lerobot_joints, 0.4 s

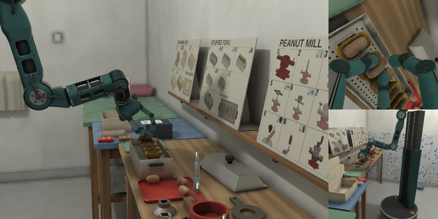R joints 33 5 101 33 -88 56, 483 -198 920, 50 -37 -78, -21 -93 31, 20, tips 0 -19 152, 16 9 152, -16 9 153. Torso joints 788. Base. Camera -483 -1101 1259, 75 64 -19, 65 -76 0
{"j1.pos": 33.1, "j2.pos": 4.8, "j3.pos": 100.8, "j4.pos": 32.8, "j5.pos": -87.6, "j6.pos": 55.8, "grip.pos": 14, "thumb_x.pos": 0.0, "thumb_y.pos": -18.5, "thumb_z.pos": 152.3, "index_x.pos": 16.1, "index_y.pos": 9.3, "index_z.pos": 151.7, "middle_x.pos": -15.8, "middle_y.pos": 9.1, "middle_z.pos": 152.5, "t1.pos": 788.4, "forward.pos": 0.0, "left.pos": 0.0, "turn_left.pos": 0.0}

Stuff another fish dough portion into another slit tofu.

{"j1.pos": 33.1, "j2.pos": 4.5, "j3.pos": 97.7, "j4.pos": 33.0, "j5.pos": -85.4, "j6.pos": 53.8, "grip.pos": 12, "thumb_x.pos": 0.0, "thumb_y.pos": -17.0, "thumb_z.pos": 151.7, "index_x.pos": 16.3, "index_y.pos": 9.0, "index_z.pos": 151.6, "middle_x.pos": -14.0, "middle_y.pos": 8.8, "middle_z.pos": 151.8, "t1.pos": 788.4, "forward.pos": 0.0, "left.pos": 0.0, "turn_left.pos": 0.0}
